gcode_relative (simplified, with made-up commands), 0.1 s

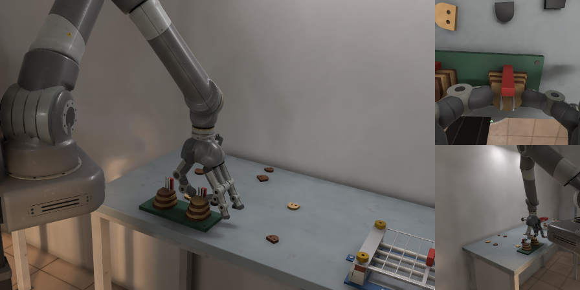R 467 41 61, 0 0 -100, 44 -90 0, 31, tips 0 -28 158, 30 103 173, 0 26 160, -30 95 177. Base. Camera -145 -922 638, 53 77 -35, 83 -55 5

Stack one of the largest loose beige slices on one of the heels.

G91 G1 X0.4 Y-0.2 Z0.4 A0.0 B0.0 C0.0 S16.7
M100 (thumb) 0.0 -4.5 2.0
M100 (index) 0.0 -2.3 0.9
M100 (middle) 0.0 6.5 2.4
